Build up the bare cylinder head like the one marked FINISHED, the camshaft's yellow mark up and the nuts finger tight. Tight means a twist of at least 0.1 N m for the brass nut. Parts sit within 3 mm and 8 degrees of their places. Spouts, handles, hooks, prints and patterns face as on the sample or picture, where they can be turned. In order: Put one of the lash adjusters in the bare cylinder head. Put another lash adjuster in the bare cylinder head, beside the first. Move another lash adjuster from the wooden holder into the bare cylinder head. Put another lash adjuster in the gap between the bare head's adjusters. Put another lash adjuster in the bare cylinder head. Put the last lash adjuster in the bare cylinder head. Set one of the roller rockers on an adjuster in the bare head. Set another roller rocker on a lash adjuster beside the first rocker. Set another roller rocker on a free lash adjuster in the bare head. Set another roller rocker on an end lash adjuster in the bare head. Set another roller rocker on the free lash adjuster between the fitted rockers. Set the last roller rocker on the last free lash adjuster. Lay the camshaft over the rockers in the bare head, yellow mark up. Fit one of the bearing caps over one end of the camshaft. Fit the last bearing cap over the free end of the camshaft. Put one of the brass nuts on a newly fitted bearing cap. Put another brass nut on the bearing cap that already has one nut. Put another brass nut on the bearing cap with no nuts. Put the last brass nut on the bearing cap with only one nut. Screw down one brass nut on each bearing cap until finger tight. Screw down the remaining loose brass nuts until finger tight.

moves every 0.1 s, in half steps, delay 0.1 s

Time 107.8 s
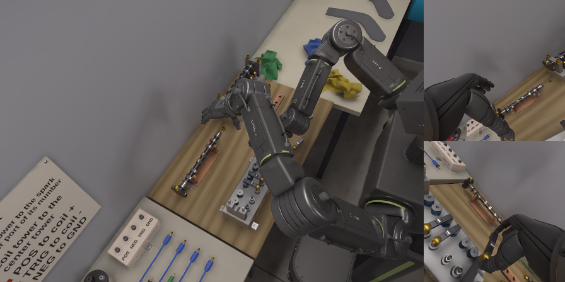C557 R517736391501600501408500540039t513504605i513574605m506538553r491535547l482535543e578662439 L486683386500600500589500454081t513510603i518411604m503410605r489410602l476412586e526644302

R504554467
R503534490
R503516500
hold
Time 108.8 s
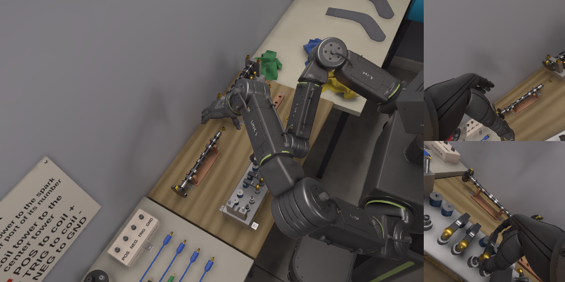C557 R517747383500600500415500552039t513504605i513574605m506538553r491535547l482535543e569667430 L486683386500600500589500454081t513510603i518411604m503410605r489410602l476412586e526644301

hold
hold
R502504501
R502508501500502500500
R502510501499502502500
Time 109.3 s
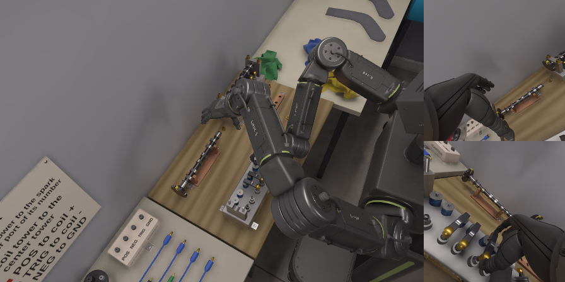C557 R517747383500600500415500552039t513504605i513574605m506538553r491535547l482535543e569667430 L486683386500600500589500454081t513510603i518411604m503410605r489410602l476412586e526644301

R502510501
R503510503
R503510503
R502510501
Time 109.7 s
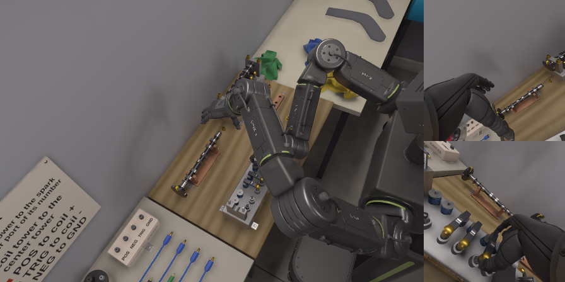C557 R517749383500600500415500553039t513504605i513574605m506538553r491535547l482535543e568669430 L486683386500600500589500454081t513510603i518411604m503410605r489410602l476412586e526644301

R503510500
R503508500
R503504500
hold
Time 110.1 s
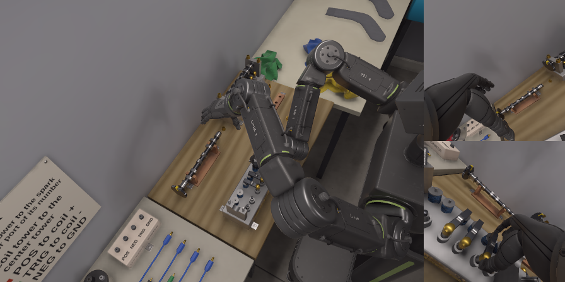C557 R517751383500600500415500553039t513504605i513574605m506538553r491535547l482535543e568670430 L486683386500600500589500454081t513510603i518411604m503410605r489410602l476412586e526644301

hold
Rt500510500i500490500
R503502500t500499500i500499500
Ri500501500
Rt500499500i500502500
Rt500499500i500502500
R502496501t500498500i500502500
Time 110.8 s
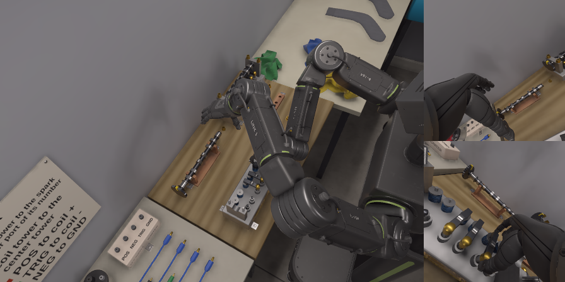C557 R517751383500600500415500553042t513502604i512576605m506538553r491535547l482535543e568670430 L486683386500600500589500454081t513510603i518411604m503410605r489410602l476412586e526644301

R502482501t500492500i500508500m500499504r500499503l500500502
R502468501500502500500t500494500m500498506l500499503
R504450511497510500500m500498506r500498504l500498505e520464504
R505438525495520503500t500499500m500500505r500500505e533442501
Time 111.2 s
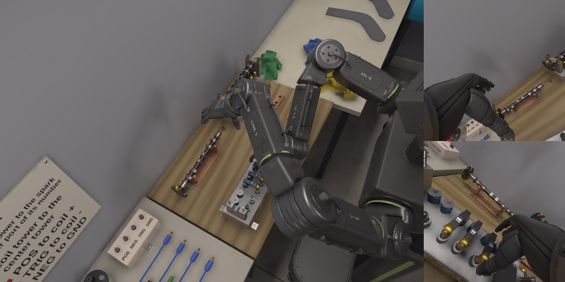C557 R517749384500600500415500553052t513495605i512583605m506537556r491534549l482535544e568669431 L486683386500600500589500454081t513510603i518411604m503410605r489410602l476412586e526644301

R510428552493530505500m500500504r500500504l500500503e547438518
R514424578492536507500l501500501e561436529
R518434602491542508500r500500502l501500501e571444539
R519450616491544508500l500500501e572460548
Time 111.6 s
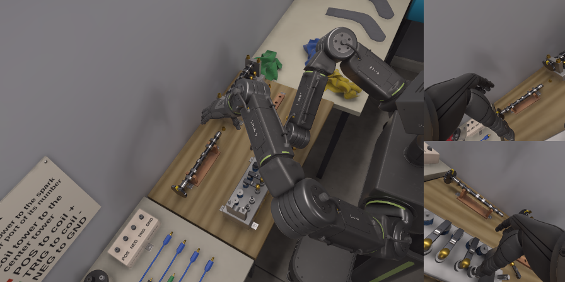C557 R518738391497600496424500565053t513494605i512584605m506536561r491534554l482533548e576659433 L486683386500600500589500454081t513510603i518411604m503410605r489410602l476412586e526644301

R520470624492546509500l500500501e567484557
R520486627492544509500l500500501e562502560
R521496630494544511500e559512561
R521500630496544512500e557516557
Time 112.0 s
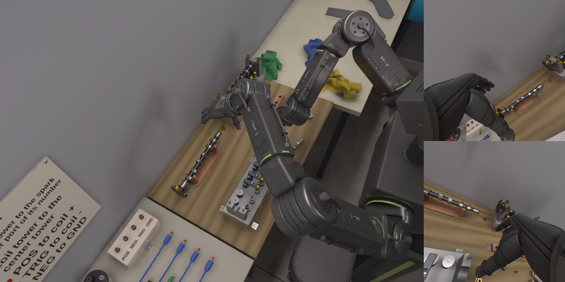C557 R520731411490599492444501583053t513494605i512584605m506536562r492534555l482533549e588654442 L486683386500600500589500454081t513510603i518411604m503410605r489410602l476412586e526644301

R521500630497544510500e554518551
R522500629497544510500e552520547
R522500629498544512500e550522543
R522504629498544512500e547524538
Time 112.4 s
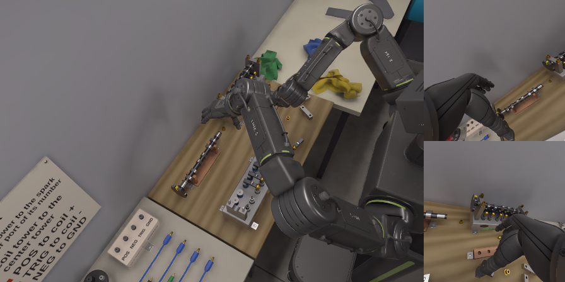C557 R523731434481598492467501594053t513494605i512584605m506536562r492534555l482533550e598657452 L486683386500600500589500454081t513510603i518411604m503410605r489410602l476412586e526644301

R522514626500546513500e536528532
R520526622500546513500e526540534
R517550612501548514500e509550530
R517572599503550513500
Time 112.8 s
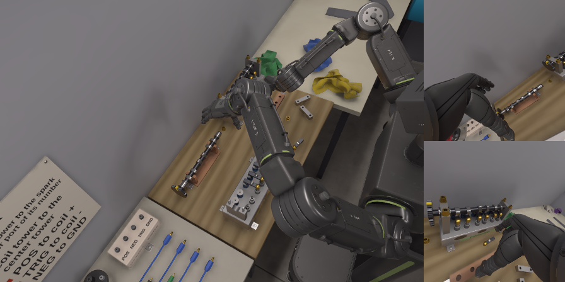C557 R526733456473596497493501600053t513494605i512584605m506536562r492534555l482533550e606662458 L486683386500600500589500454081t513510603i518411604m503410605r489410602l476412586e526644301

R514594581504548514500
R512604564506546512500
R511604550506540512500
R508592538504534511500
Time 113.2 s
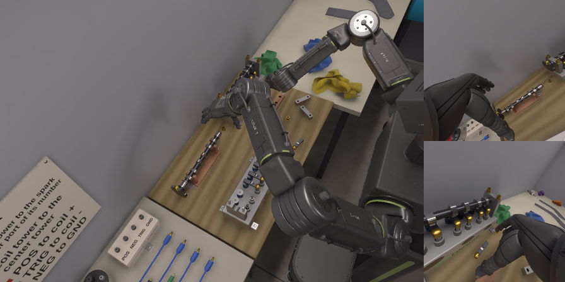C557 R529747472466594507521501598053t513494605i512584605m506536562r492534555l482533550e604672462 L486683387500600500589500454081t513510603i518411604m503410605r489410602l476412586e526644301

R506570528504526508500
R506548518503518505500e482544503
R504526508e492530504
R503510503
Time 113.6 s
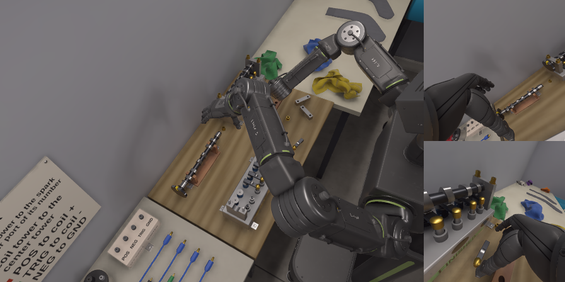C557 R529761478463592515538500593053t513494605i512584605m506536562r492534555l482533550e599681463 L486683387500600500589500454081t513510603i518411604m503410605r489410602l476412586e526644301

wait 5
R500498497
hold
hold
hold
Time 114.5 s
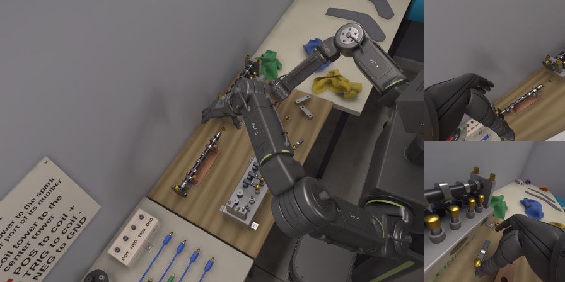C557 R529762479463592516539500592053t513494605i512584605m506536562r492534555l482533550e599683463 L486683386500600500589500454081t513510603i518411604m503410605r489410602l476412586e526644301

R498510499
R494522501
R492532501
R489534501
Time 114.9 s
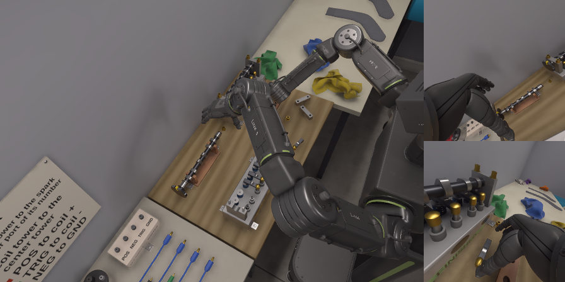C557 R529765479463592516539500592053t513494605i512584605m506536562r492534555l482533550e598684463 L486683386500600500589500454081t513510603i518411604m503410605r489410602l476412586e526644301

R493532499499500502500
R496528499
R500524500e496528502
R501520498e496530502
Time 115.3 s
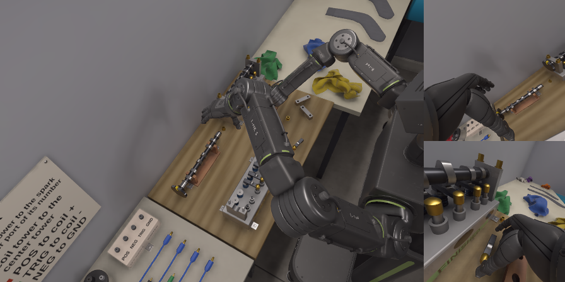C557 R527770479463591515539501592053t513494605i512584605m506536562r492534555l482533550e595688463 L486683386500600500589500454081t513510603i518411604m503410605r489410602l476412586e526644301

R501514498e499520502
R501506498e497514500
hold
hold
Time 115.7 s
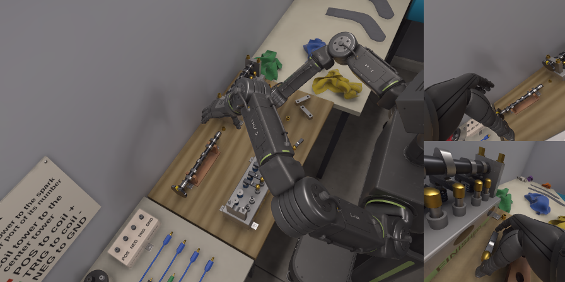C557 R527773479463591515539501592053t513494605i512584605m506536562r492534555l482533550e595691463 L486683386500600500589500454081t513510603i518411604m503410605r489410602l476412586e526644301

hold
Rt500502500i501497500
Rt500505500i501494500
Ri500495500
Rt500504500i500495500
Rt500504500i500494500
Rt500504500
Rt500504500i500494500
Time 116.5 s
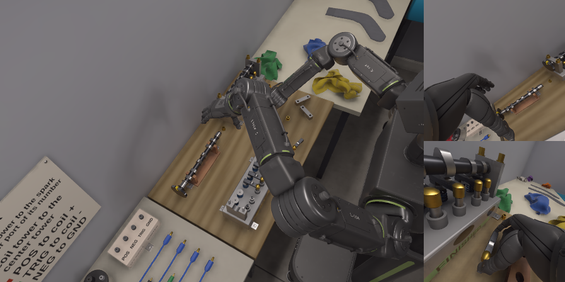C557 R527773479463591515539501592044t513500605i513576605m506536562r492534555l482533550e596691463 L486683386500600500589500454081t513510603i518411604m503410605r489410602l476412586e526644301

Rt500501500i500497500
Rt500509500i500490500m500500499r500500499l500500499
Rt501516500i501483499m500500497r500500497l501500498
R501496498t501519500i501481499
R501484498t501520499i502480498m500500497l501500498
R501470496502496501500m500500497r500500498l500500498
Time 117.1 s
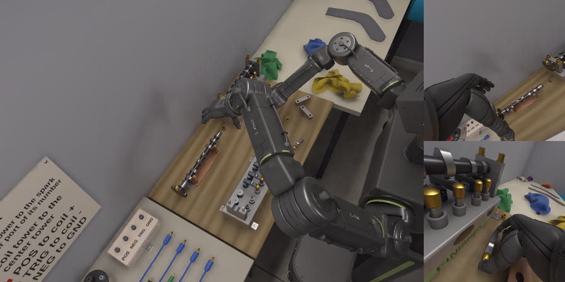C557 R527773479463591515539501592039t513502605i513572605m506536559r492534553l482533548e596691463 L486683386500600500589500454081t513510603i518411604m503410605r489410602l476412586e526644301

R497454475502488501500r500500498
R492442452500480500500i501481498m500500497r500500498l500500498
R487428427500472500500e504458495
R481420410500468500500m500500497r500500498l500501498e502448491
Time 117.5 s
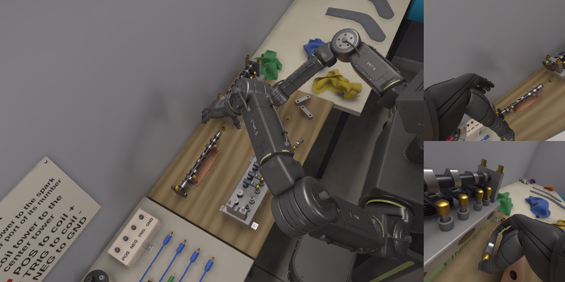C557 R526766476461591514534500594039t513503605i513572605m506536556r492533551l482533546e598688464 L486683387500600500589500454081t513510603i518411604m503410605r489410602l476412586e526644301

R477414401500464500500
R477414399500462500500
R477412399500462500500m500501499r500501498l500501499
R478414397500462500500e489450478
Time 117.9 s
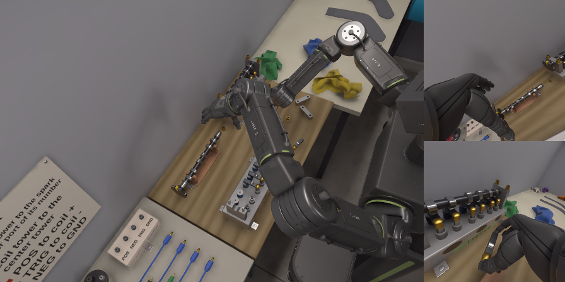C557 R523752460459591506514500599039t513503605i513572605m506536554r492533549l482534544e598679462 L486683386500600500589500454081t513510603i518411604m503410605r489410602l476412586e526644301

R478418394500462500500e482432465
R476424390500462500500e477432458
R474436383500462500500e472444459
R472448379500462500500e466462459
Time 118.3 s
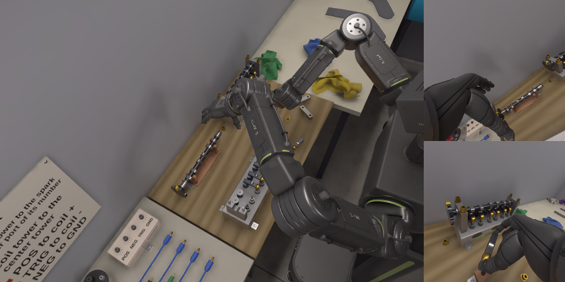C557 R518738442459591497492500600040t513503605i513572605m506537553r492534548l482535543e596669458 L486683386500600500589500454081t513510603i518411604m503410605r489410602l476412586e526644301

R471464374498460499500e457474458
R472476372498460499500e453484457
R471486371500462500500e447490452
R471494371499462502500e443496449
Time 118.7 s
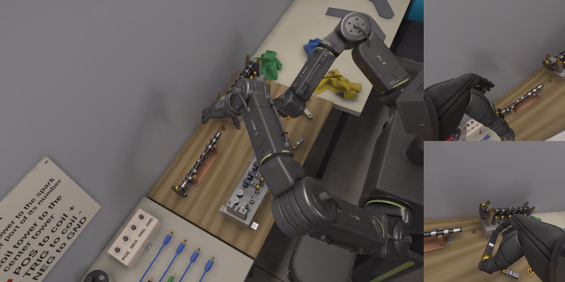C557 R513731421461591488469500595040t513503605i513572605m506537553r492534548l482535543e589663450 L486683386500600500589500454081t513510603i518411604m503410605r489410602l476412586e526644302

R469500370499462502500e442500445
R471504368499462502500e441504442
R469510370499462502500e441510439
R471514371500462500500e440526444
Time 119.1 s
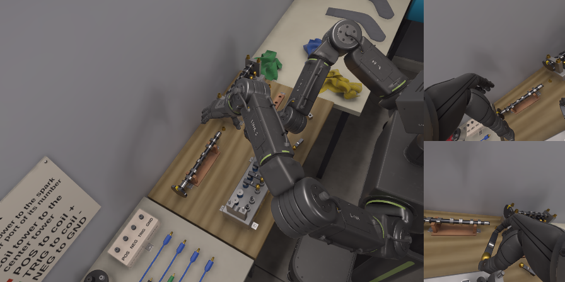C557 R508731398465591479449500586040t513503605i513572605m506537553r492534548l482535543e579662440 L486683386500600500589500454081t513510603i518411604m503410605r489410602l476412586e526644301

R471518371500462500500e441534442
R471524371497462500500e442538438
R470528372497462500500e446536433
R470530375499464502500e449542433
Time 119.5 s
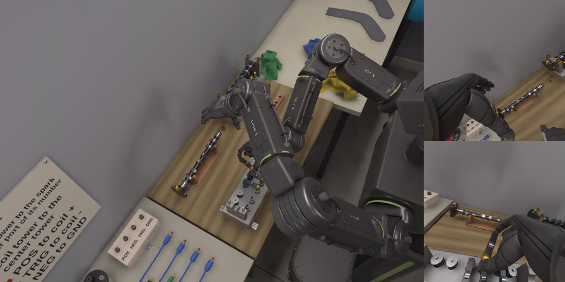C557 R502734375471592472431500572039t513503605i513572605m506537553r492534548l482535543e569666430 L486683386500600500589500454081t513510603i518411604m503410605r489410602l476412586e526644302

R472534382499466502500e452564445
R475536397499468502500e456588462
R484542431e467596484
R494542467499490502500e478586495
